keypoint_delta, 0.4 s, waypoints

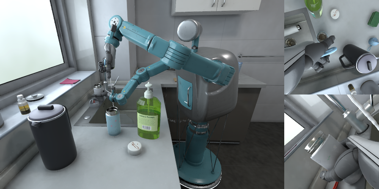R -364 415 998, -98 -3 -18, -19 5 98, 52, tips 15 14 124, 21 102 125, 4 60 126. L -213 139 600, -81 38 -44, -39 -92 -8, 0, tips 65 -96 79, 22 -47 62, 5 -46 58. Base. Camera 695, -1 39 92, 100 1 0

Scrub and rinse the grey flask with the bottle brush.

R501482499493502535506498466t503541487i499471503m500486492 L500500500500500500500500500t499500500i501498495m500497496 B500500500
